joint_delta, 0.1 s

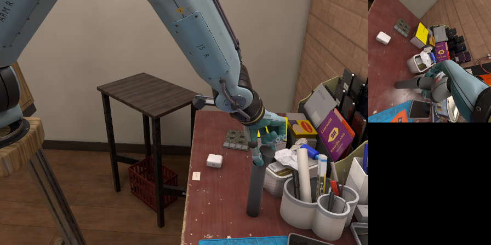R joints 27 43 40 118 -5 -5 -63, 789 55 192, 24 -13 -96, 50 87 1, 38, tips 15 20 125, 24 73 126, 7 73 126, -10 40 65, -21 39 58. Torso joints 682. Camera 654 -585 624, -7 87 -48, 100 8 0

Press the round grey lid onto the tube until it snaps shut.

R498501498502500495500498t500502500i500499500m500499500r500500500l500500500
